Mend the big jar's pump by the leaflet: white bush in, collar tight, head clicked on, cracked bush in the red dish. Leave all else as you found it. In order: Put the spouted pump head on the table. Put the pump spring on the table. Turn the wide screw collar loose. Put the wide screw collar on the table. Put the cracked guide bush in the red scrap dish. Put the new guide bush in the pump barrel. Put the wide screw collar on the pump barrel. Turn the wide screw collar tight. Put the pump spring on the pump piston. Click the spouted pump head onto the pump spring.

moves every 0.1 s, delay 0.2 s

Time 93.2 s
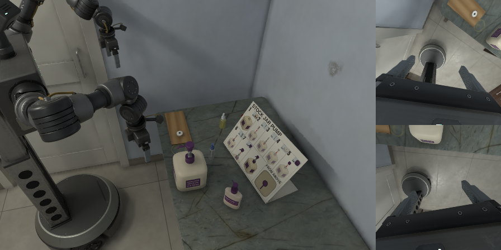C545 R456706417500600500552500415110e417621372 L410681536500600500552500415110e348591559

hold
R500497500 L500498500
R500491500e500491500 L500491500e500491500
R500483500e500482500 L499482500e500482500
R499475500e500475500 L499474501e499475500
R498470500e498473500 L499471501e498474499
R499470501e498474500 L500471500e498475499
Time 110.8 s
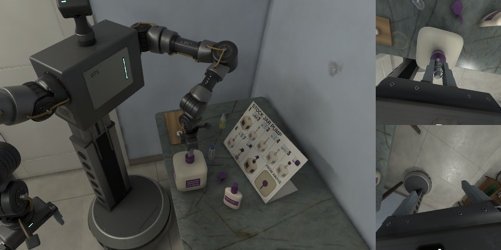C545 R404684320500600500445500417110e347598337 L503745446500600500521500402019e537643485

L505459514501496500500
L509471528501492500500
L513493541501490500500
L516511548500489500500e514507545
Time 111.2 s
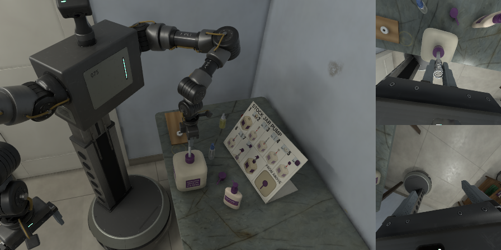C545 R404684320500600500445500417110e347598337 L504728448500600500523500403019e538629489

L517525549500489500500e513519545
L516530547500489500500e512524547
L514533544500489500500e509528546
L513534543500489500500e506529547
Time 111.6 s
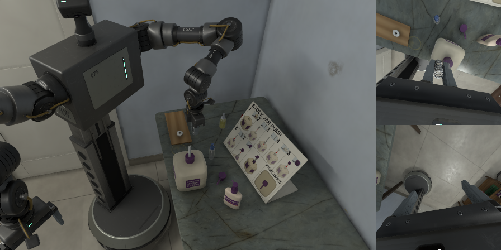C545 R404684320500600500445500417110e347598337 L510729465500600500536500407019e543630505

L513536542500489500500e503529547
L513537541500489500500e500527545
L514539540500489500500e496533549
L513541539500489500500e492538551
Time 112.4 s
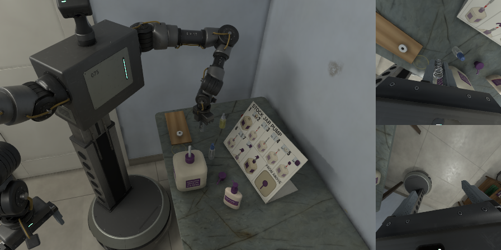C545 R404684320500600500445500417110e347598337 L520758496499600501562501421019e543654541

L508549525500490500500
L506550519499490500500
L504546511
L501537504499497499500
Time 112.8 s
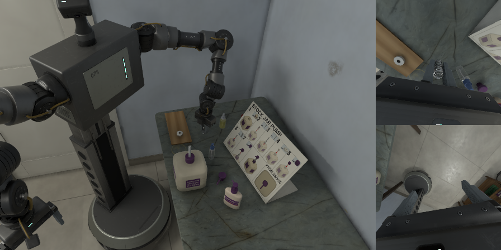C545 R404684320500600500445500417110e347598337 L523776508499600501572501431019e539665551

L500527500
L499518499
L500510500
L500505500500500500521
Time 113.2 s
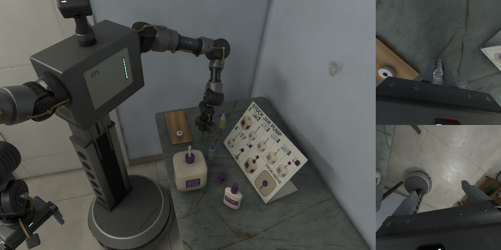C545 R404684320500600500445500417110e347598337 L524791511500600500576500435019e536674550

L500503500
hold
hold
hold
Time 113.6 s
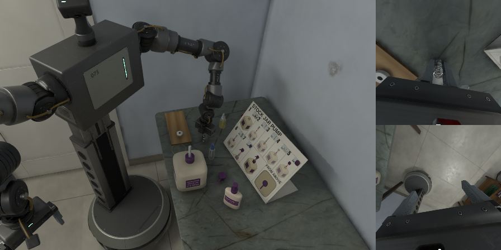C545 R404684320500600500445500417110e347598337 L524794511500600500576500435027e536676549

hold
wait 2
L500491500
L500482500e504486504
L500470500e505479507
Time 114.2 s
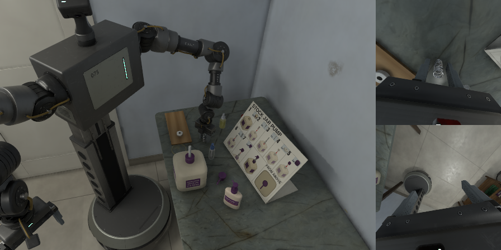C545 R404684320500600500445500417110e347598337 L524794511500600500576500435040e536676549

L500462500500501500526e505474509
L499451496500507500500
L497445490500513500500
L495443483500517501500
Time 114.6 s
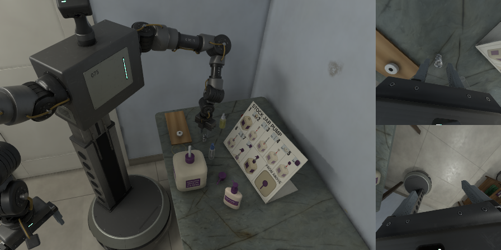C545 R404684320500600500445500417110e347598337 L524782510500600500576500435050e537669552

L493444476500518501500
L490447469501519500500
L488451464501518500500e514470460
L487454460501518500500
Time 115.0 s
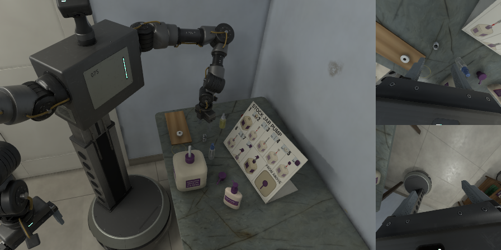C545 R404684320500600500445500417110e347598337 L522760504500600499560500420066e540657552

L486457457501518501500
L485461454500518500500
L484465452500518500500
L483469450500518500500
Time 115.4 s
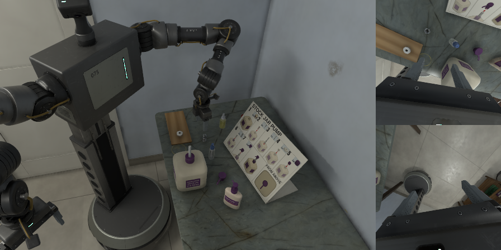C545 R404684320500600500445500417110e347598337 L517743488500600500539500408066e545646536

L483473448501518501500e495475439
L482478445500518501500
L482483445500518500500
L483491450500516500500
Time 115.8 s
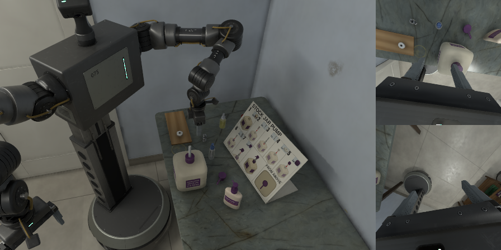C545 R404684320500600500445500417110e347598337 L511731469500600501516501401066e545636514

L486497458500513500500
L490501470500509500500
L494503481499506500500
L497503490499503500500
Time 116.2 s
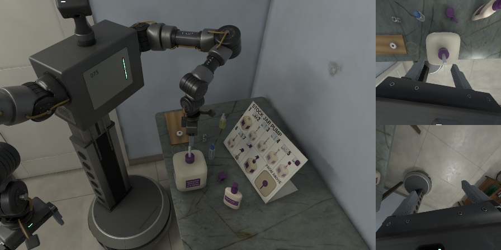C545 R404684320500600500445500417110e347598337 L505728450500600501495501400066e540632493

L499502496499502500500
hold
L500500500
hold
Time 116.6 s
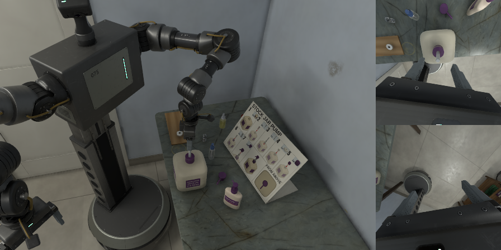C545 R404684320500600500445500417110e347598337 L503729446500600500491500400066e538633488

hold
L500511501500504500500
L500525501500508500500
Re500500500 L500542501500510500500e499530494
L500550500500510500500
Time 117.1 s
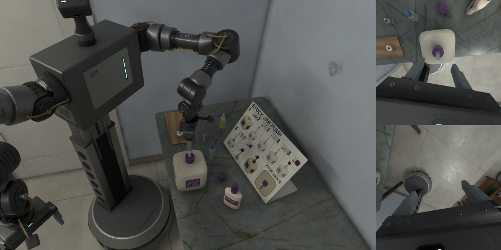C545 R404684320500600500445500417110e347598337 L503731446500600500488500401066e538634488

L500549501500510500500
L499540501500510500500
L499525501500510500500
L499514500500510500466
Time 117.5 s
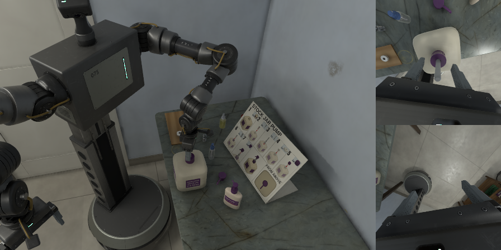C545 R404684320500600500445500417110e347598337 L503749446500600501474501403066e538647485

L500506500499507500500
L500503500
hold
hold
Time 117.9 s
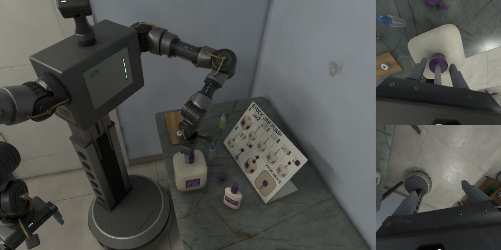C545 R404684320500600500445500417110e347598337 L503755446500600500464500407049e537653485

hold
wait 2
L500500500500477500500
L500500500500454500500
L500500500500438500500
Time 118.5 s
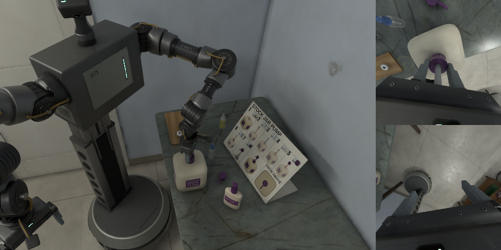C545 R404684320500600500445500417110e347598337 L503755446500600500464500407043e537653485

L500500500500437500500
L500500500500437500500e500509504
L500499500500438500500
L500499500500438500500
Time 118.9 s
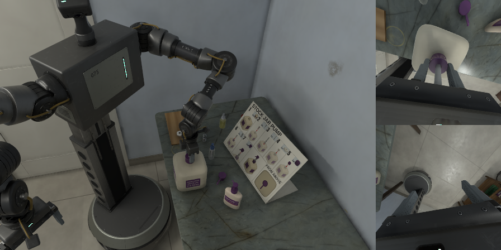C545 R404684320500600500445500417110e347598337 L503755446500600500541500409043e537656487

L500499500500437500500
L500499500500438500500e500500500
L500499500500437500500e499495496
L500499500500438500500
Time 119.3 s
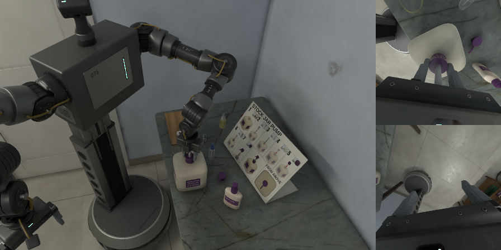C545 R404684320500600500445500417110e347598337 L503755446500600500595500468043e538660489

L500499500500438500500
L500499500500438500500e499499498
L500499500501438500500
L500499500501438500500e500499499
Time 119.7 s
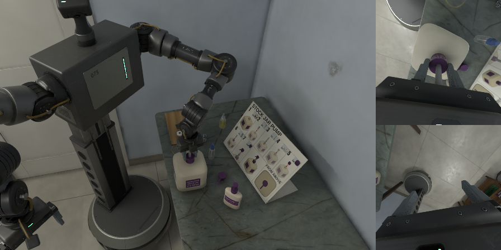C545 R404684320500600500445500417110e347598337 L503755446500600500588500548043e538660489

L500499500500438500500e500498499
L500499500500438500500e500493497
L500499500500438500500
L500499500501437500500e499504500
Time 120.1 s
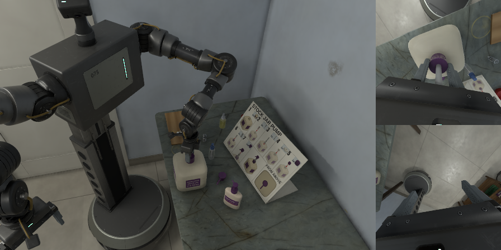C545 R404684320500600500445500417110e347598337 L503754446500600500524500597043e538660489

L500499500501437500500e499498497
L500499500501437500500
L500499500501438500500e500501500
L500499500501438500500e500501500
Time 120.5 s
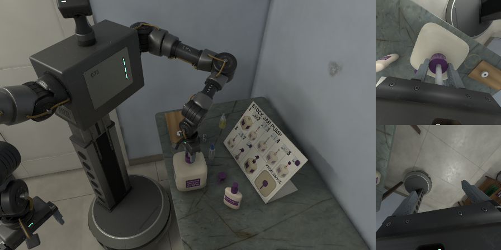C545 R404684320500600500445500417110e347598337 L503754446500600500445500583043e538659489

L500499500500438500500e499495496
L500499500500437500500
L500499500500437500500
L500499500500438500500e500508504
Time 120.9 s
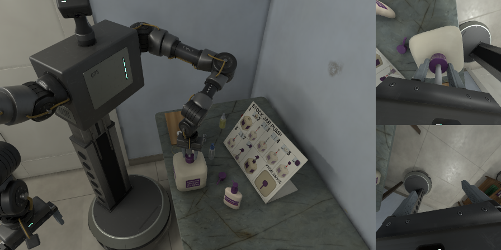C545 R404684320500600500445500417110e347598337 L503754446500600500401500516043e537659488

L500499500500442500511
L500499500500460500500
hold
hold
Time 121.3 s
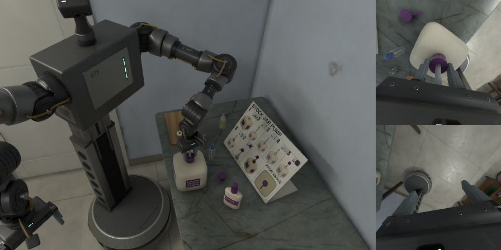C545 R404684320500600500445500417110e347598337 L503754446500600500420500440043e537661490

L500501501500504500500
L500501501500523500500
L500500501500545500500e500492496
L500499500500559500500
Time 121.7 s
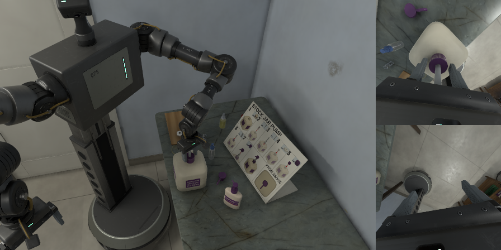C545 R404684320500600500445500417110e347598337 L503754446500600500422500437054e537662490

L500499500500563500500
L499500500500563500500e500490495
L499500500500563500500
L500500500500563500500
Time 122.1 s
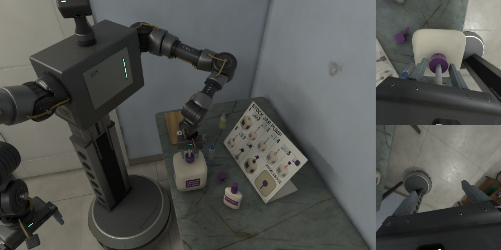C545 R404684320500600500445500417110e347598337 L503754446500600500400500509054e538659489

L500500500500563500500
L500500501500563500500e499488494
L500499500500563500500
L500499500500563500500
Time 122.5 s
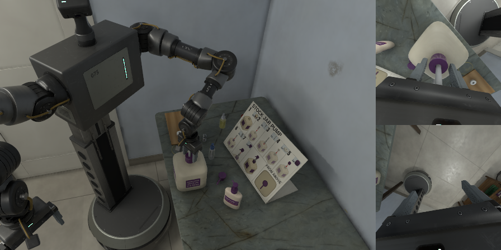C545 R404684320500600500445500417110e347598337 L503754446500600500440500580054e537656487

L500500500500563500500
L500500501500563500500e498490494
L501500500500563500500
L501499500500563500500
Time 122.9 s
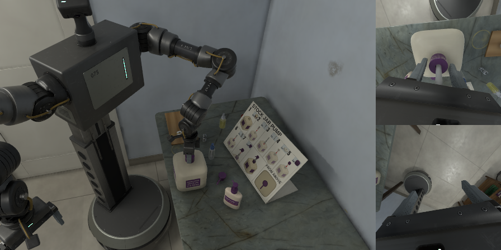C545 R404684320500600500445500417110e347598337 L503754446500600500519500598054e537652485

L500500500500562500500e498489494
L500500500500563500500
L500500500500559500500e500500500
L500500500500539500500
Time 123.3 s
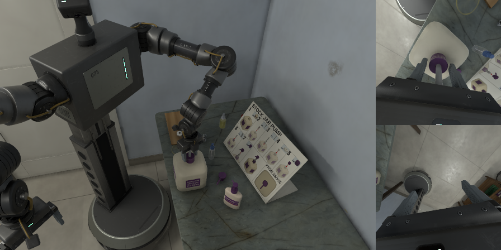C545 R404684320500600500445500417110e347598337 L503754446500600500586500551054e536648482

L500500501500518501500
hold
L500500500500500500478
hold
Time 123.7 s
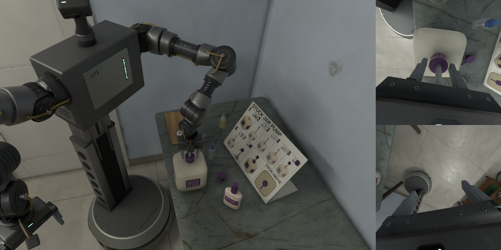C545 R404684320500600500445500417110e347598337 L503754446500600500600500508054e536647482

hold
hold
L500500500500496500500
L500500500500476500500
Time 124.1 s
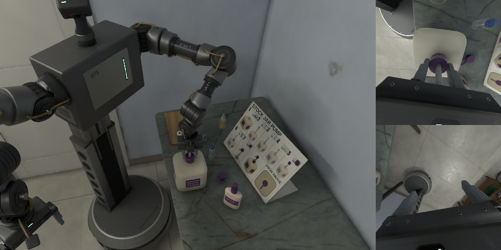C545 R404684320500600500445500417110e347598337 L503754446500600500600500508043e536647482

L500499500500455500500
L500499500500440500500
L500499500500437500500e502509506
L500499500500437500500
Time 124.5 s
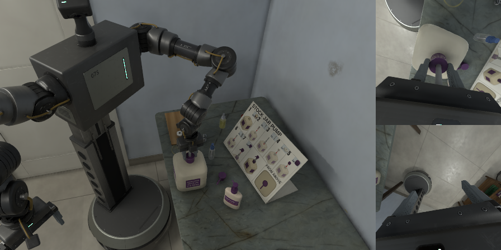C545 R404684320500600500445500417110e347598337 L503754446500600500589500545043e537649483

L500499500500438500500
L500499500500437500500
L500499500500437500500e501508505
L500499500500437500500
